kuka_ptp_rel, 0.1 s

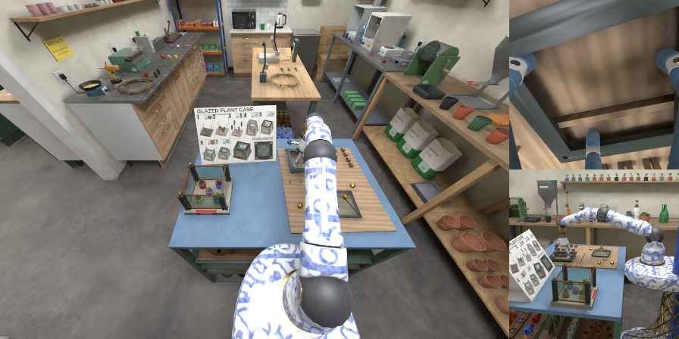R joints 6 64 -13 47 12 70 29, 682 -116 925, 0 0 -100, 72 -69 0, 125, tips 0 -69 148, 63 35 148, -62 34 148. Torso joints 583. Base. Head 0 49. Camera 18 151 1605, 66 0 -75, 0 -100 0

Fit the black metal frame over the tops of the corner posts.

PTP_REL {A1 -0.06, A2 -0.15, A3 -0.01, A4 0.21, A5 -0.01, A6 -0.06, A7 0.02}
GRIP(142.1)
SET_thumb({thumb_x 0.0, thumb_y 3.1, thumb_z 1.2})
